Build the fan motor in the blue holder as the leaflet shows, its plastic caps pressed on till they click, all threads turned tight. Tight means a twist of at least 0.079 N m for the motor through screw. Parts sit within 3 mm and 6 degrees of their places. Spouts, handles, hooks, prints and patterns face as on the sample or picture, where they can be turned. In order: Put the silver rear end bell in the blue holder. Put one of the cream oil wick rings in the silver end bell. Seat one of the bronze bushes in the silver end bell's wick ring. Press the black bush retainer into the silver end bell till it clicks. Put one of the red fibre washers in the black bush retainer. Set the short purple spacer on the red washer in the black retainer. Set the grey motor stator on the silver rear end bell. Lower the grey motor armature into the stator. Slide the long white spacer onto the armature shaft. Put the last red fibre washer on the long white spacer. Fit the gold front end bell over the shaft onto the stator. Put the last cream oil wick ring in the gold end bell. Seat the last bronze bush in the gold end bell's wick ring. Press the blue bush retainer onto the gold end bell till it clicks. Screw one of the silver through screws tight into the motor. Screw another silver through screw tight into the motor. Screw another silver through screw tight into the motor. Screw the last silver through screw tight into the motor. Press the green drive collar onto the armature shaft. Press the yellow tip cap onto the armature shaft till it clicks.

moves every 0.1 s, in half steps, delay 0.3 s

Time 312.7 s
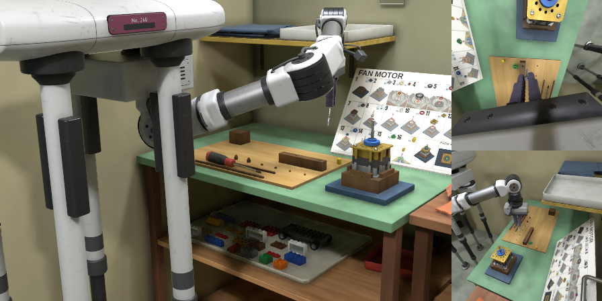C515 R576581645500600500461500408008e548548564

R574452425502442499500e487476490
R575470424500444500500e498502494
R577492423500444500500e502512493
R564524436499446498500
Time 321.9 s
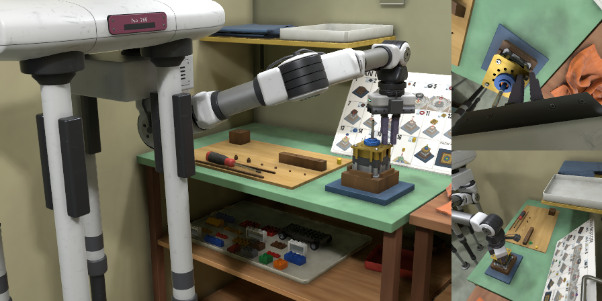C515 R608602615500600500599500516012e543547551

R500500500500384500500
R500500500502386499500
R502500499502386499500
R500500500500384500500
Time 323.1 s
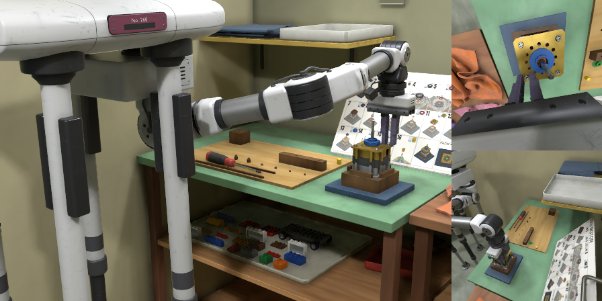C515 R608602615500600500417500556012e546557550

R500500500500384500500
R502500499500384500500
R500500500500384500500
R498500501500384500500e500500500
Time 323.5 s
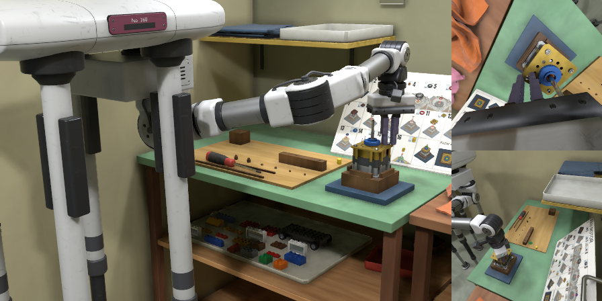C515 R608602615500600501402500481012e546559549

R498500501500384500500e497490500
R500498500500384500500
R502500499500384500500
R502500499500384500500
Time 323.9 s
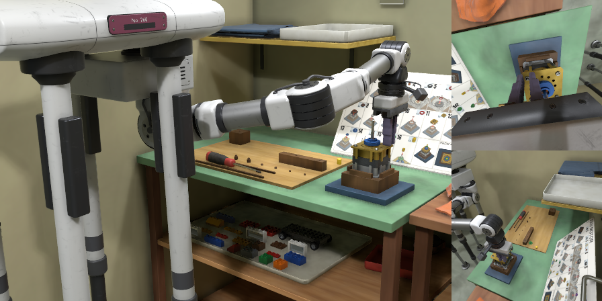C515 R608602615500600501454501411012e547560550

R500502500500384500500
R500500500502392499500
R500500500502430499500
R500500500500470500500
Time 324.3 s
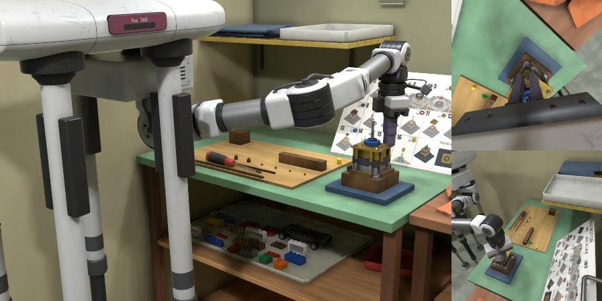C515 R608602615500600500522500402012e547561550

hold
R500500500500500500488
hold
hold
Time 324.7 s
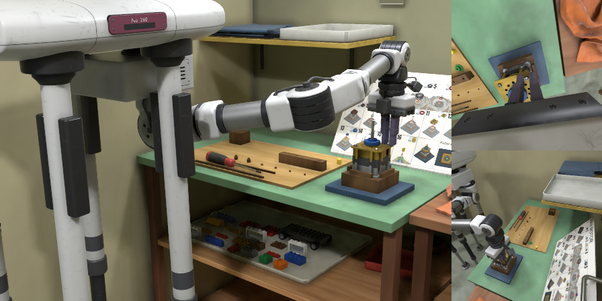C515 R608602615500600501567500426012e547562550

hold
hold
hold
hold
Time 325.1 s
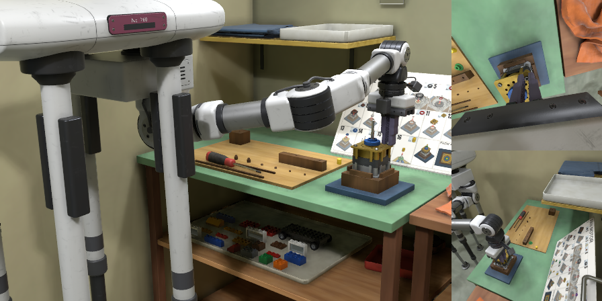C515 R608602615500600501567500426008e547562550

hold
R500500500500544500500
R500500500498588501500
R500500500498614501500
R500500500500614500500
R500500500500616500500
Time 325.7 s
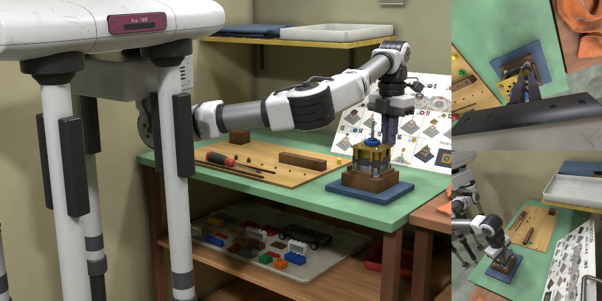C515 R608602615500600501544501410008e547561550

R500500500500616500500
R501500502500616500500
R501500502500614500500
R501500502500614500500
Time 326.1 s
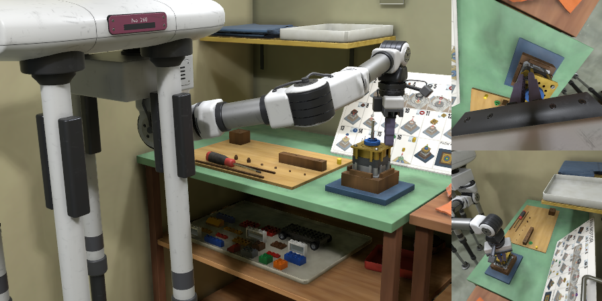C515 R608602615500600501467501406008e546559549

R501500502500616500500
R501500502500616500500
R501500502500616500500
R502500503500616500500
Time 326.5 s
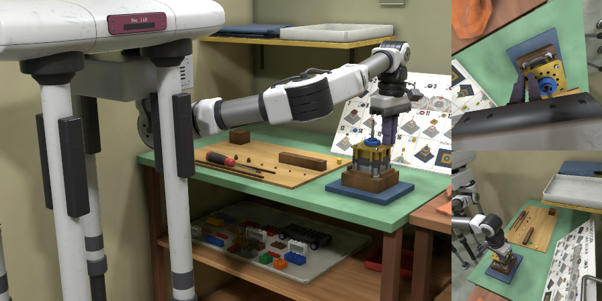C515 R608602615500600501410501457008e546557549

R502500503500616500500
R502500503500616500500
R502500503500616500500
R502500503500616500500
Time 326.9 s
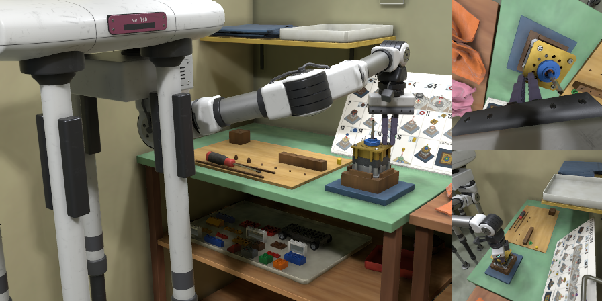C515 R607602615500600500403500525008e545555549

R502500503502614499500
R502500503502614499500
R504500502502616499500
R504500502500616500500
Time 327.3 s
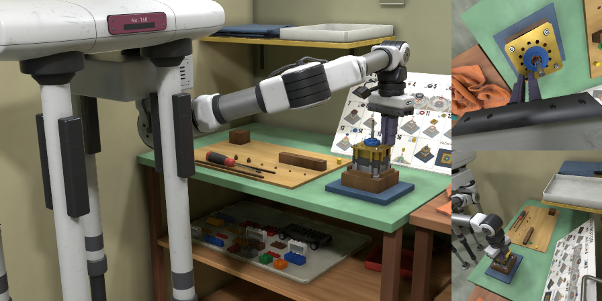C515 R607602615500600500450500587008e544551550

R504500502500616500500e498492504
R504500502499616498500e501502502
R504500502499616498500
R504500502499616498500
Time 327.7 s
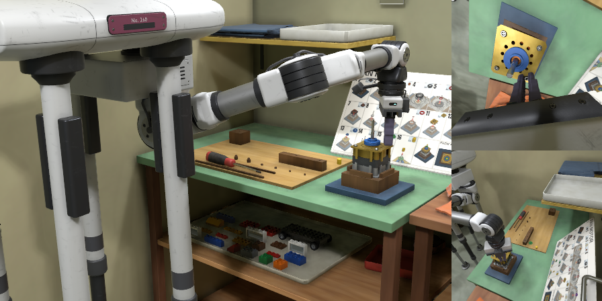C515 R607602615500600501527500596008e543547551

R503500500500616500500e501502502
R503500500500616500500
R503500500500614500500
R503500500500614500500
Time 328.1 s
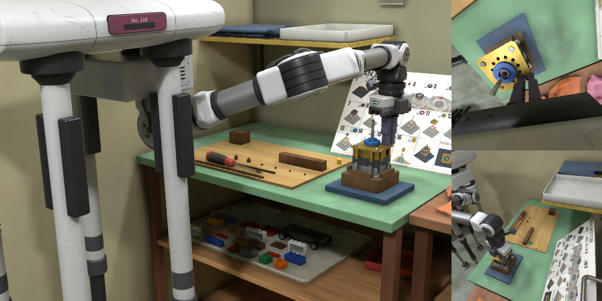C515 R607602615500600500588500548008e543546551

R503500500500608500510e496484505
R500500500500572500504
R500500500500524500500
R500500500500462500500
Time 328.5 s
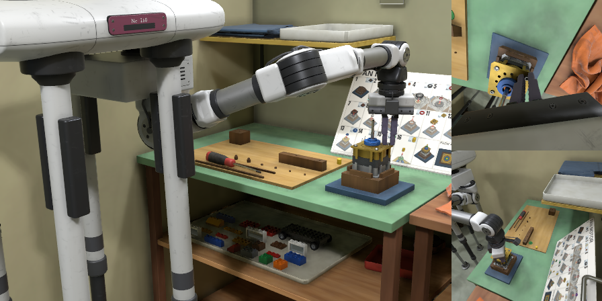C515 R607602615500600501596500472008e542544552

R500500500500416500500
R500502500500390500500
R500500500500384500500
R500500500499384498500
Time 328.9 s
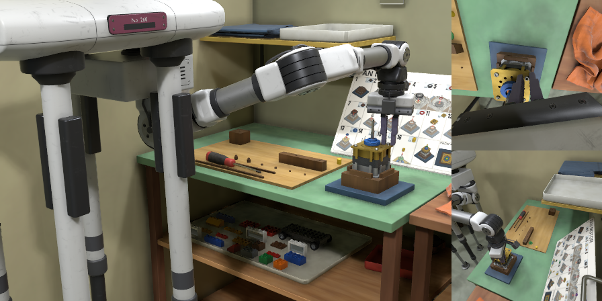C515 R608602615500600501595500468012e542544552

R500500500500384497500
R500500500500384500500
R502500499500384500500
R500500500500384500500
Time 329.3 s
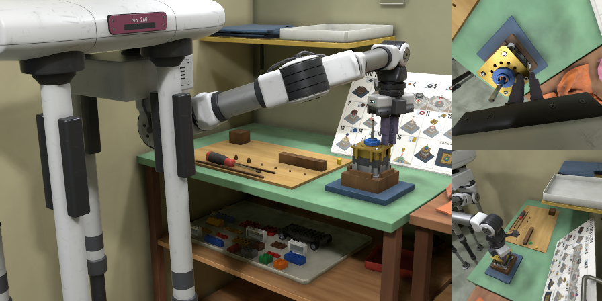C515 R608602615501600500590499545012e543548551

R499502498500384500500
R500500500500384500500
R500500500500386500500
R500500500500386500500
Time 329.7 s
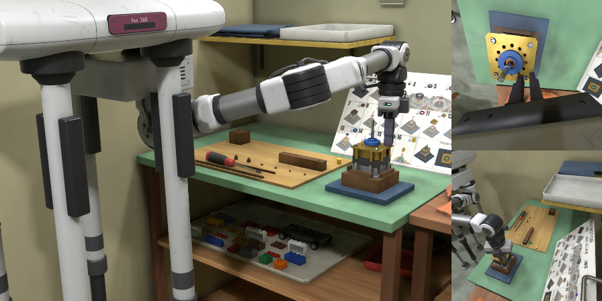C515 R607602615501600500521500598012e544552550

R500500500502384499500
R500500500502384499500
R500500500500384500500
R500500500500384500500
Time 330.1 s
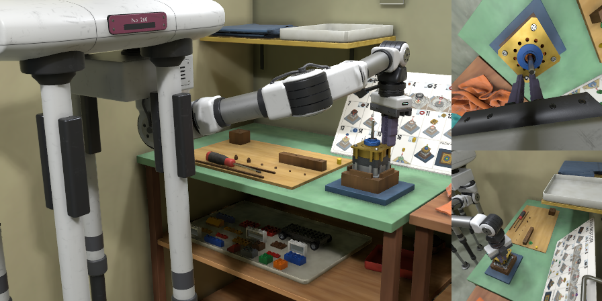C515 R608602615500600501445500584012e545556549

R501500502500384500500
R500500500500384500500
R500500500500384500500
R500500500500384500500
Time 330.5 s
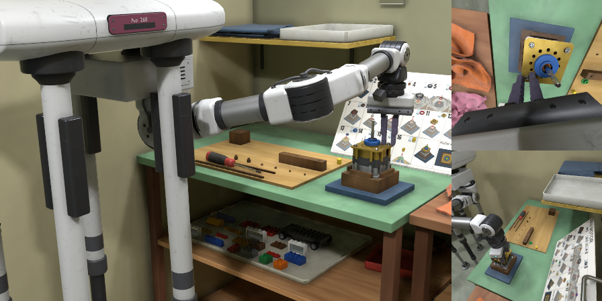C515 R608602615500600501404500529012e546558549

R500500500500384500500
R500500500500384500500
R500502500500386500500
R500500500502386499500e497488500
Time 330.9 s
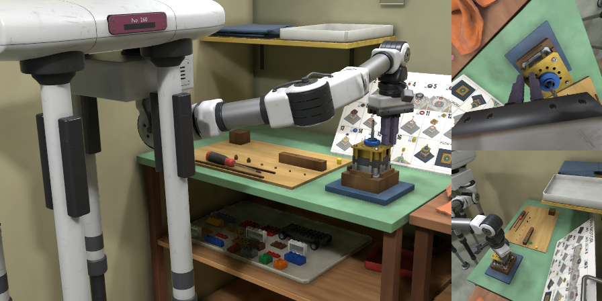C515 R608602615500600501412500452012e546560549

R500500500502384499500
R499498498500384500500
R500500500500384500500
R500500500500384500500
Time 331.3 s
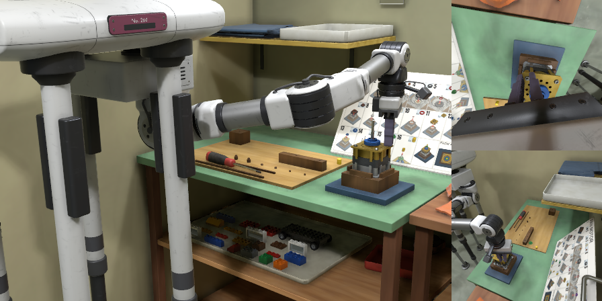C515 R608602615500600501473501404012e547561550

R500500500500392500500
R500500500500428500500
hold
hold
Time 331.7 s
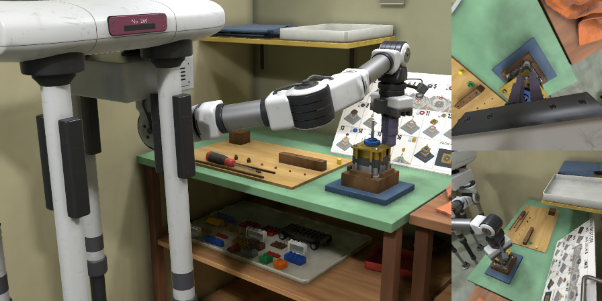C515 R607602615500600501557500418012e547562550

R500500500500500500488
hold
hold
hold
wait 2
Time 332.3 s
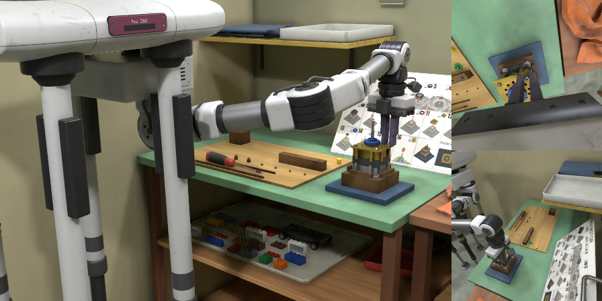C515 R608602615500600501568500426012e547562550

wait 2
R500500500499544498500
R500500500500588500500
R500500500500614500500
R500500500500616500500
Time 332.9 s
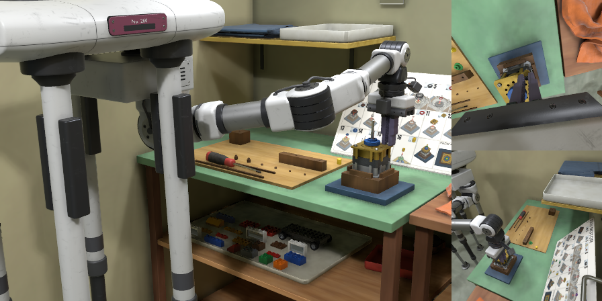C515 R607602615500600501567500425008e547562550

R500500500500616500500
R500500500500616500500
R500500500500616500500
R500500500500616500500
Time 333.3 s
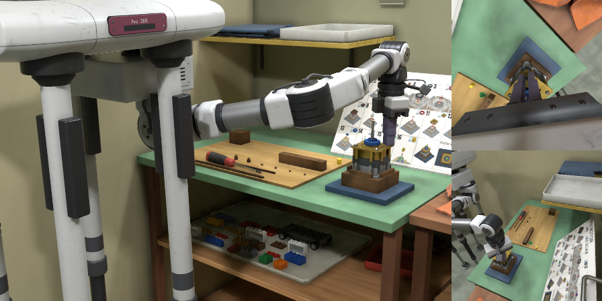C515 R608602615500600501496501400008e546560549

R501500502500616500500
R501500502501616502500
R501500502501616502500
R501500502500614500500
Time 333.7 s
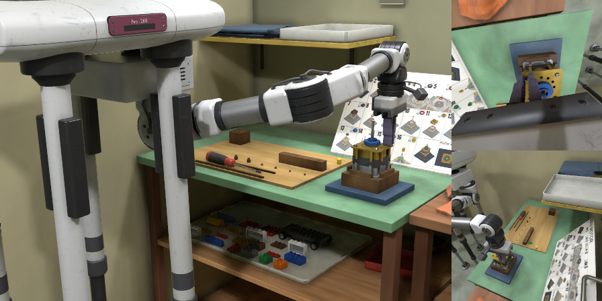C515 R607602615501600501433501426008e546558549

R501500502500614500500
R501500502500616500500
R501500502500616500500
R501500502500616500500
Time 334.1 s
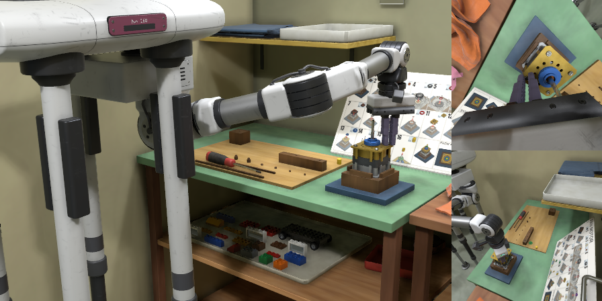C515 R607602615500600501400500505008e545554549

R501500502500616500500
R501500502500616500500
R501500502500616500500
R501500502500616500500
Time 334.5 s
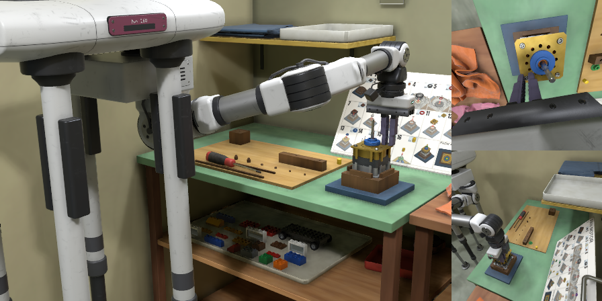C515 R607602615501600501434500575008e544551550

R501500502500616500500
R501500502500616500500e501500502
R501498502500616500500
R501498502500616500500e501498502
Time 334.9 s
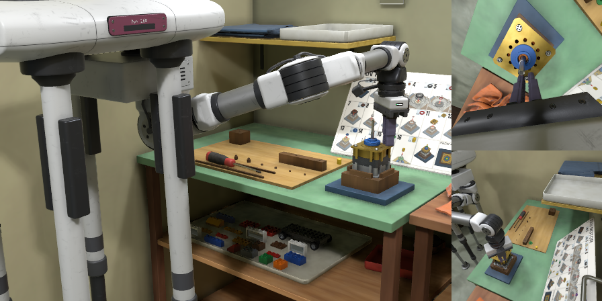C515 R607602615501600500508500600008e543547551

R501498502500614500500e501500502
R501498502500614500500e503508500
R501498502500616500500
R501498502500616500500
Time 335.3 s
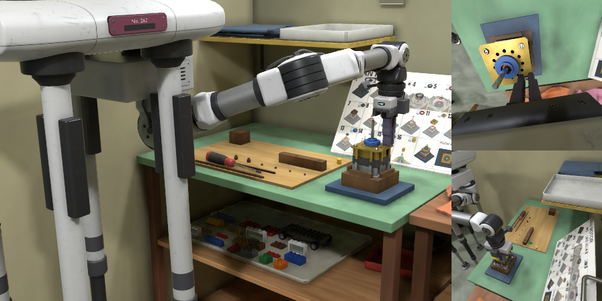C515 R607602615501600500577499564008e543547551

R501498502500616500500
R501498502500608500510
R500498500500572500504
R500500500500524500500
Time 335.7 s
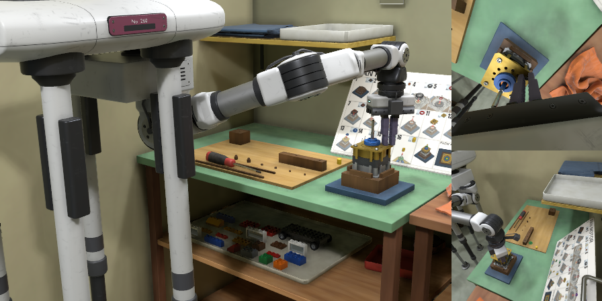C515 R607602615501600500600499491008e542545551

R500500500500462500500
R500500500500414500500
R500500500500390500500
R500500500500384500500
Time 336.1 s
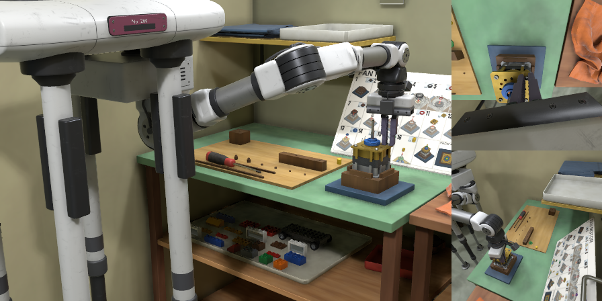C515 R607602615501600500588499452012e541543552

R500500500500384500500
R500500500500384500500
R502500499500384500500
R500500500500384500500
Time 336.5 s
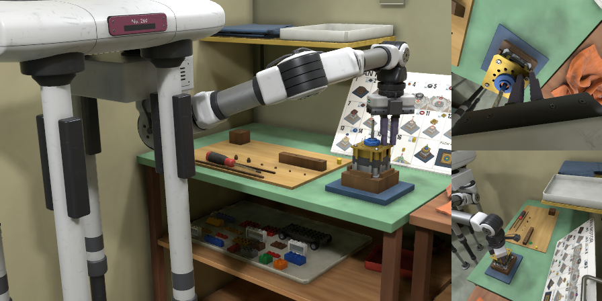C515 R607602615501600500597499526012e543547551

R500500500500384500500
R500500500500384500500
R500502500500386500500
R500502500502386499500
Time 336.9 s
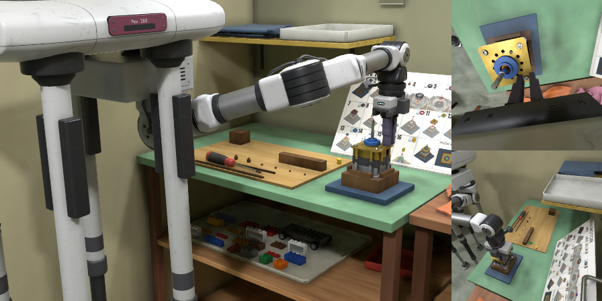C515 R608602615501600500549499587012e544551550

R500500500502384499500
R499500498500384500500
R500500500500384500500
R500500500500384500500
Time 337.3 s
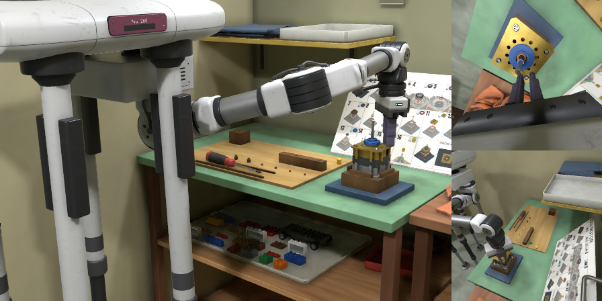C515 R607602615501600501472499596012e545555549

R500500500500384500500
R500500500500384500500
R500500500502384499500
R500500500502384499500
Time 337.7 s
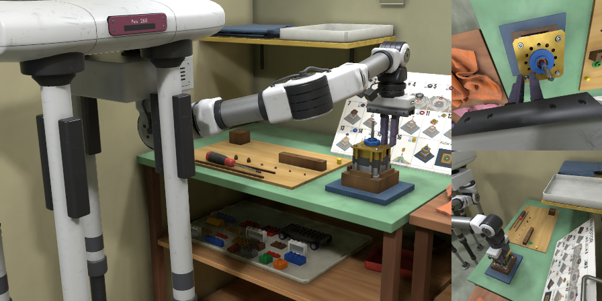C515 R608602615500600501417500556012e546557549

R500500500500386500500
R500500500500386500500
R500500500500384500500
R500500500500384500500
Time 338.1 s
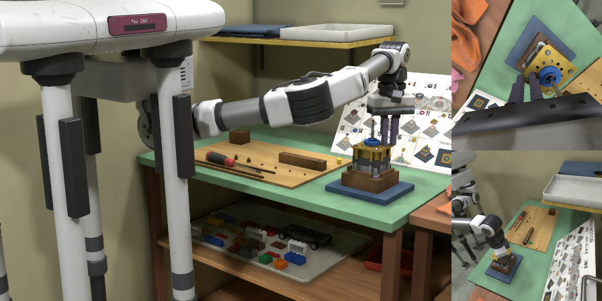C515 R607602615500600501402501480012e546560549

R500500500500384500500e498490501
R500500500500384500500
R500500500500384500500
R500502500500384500500
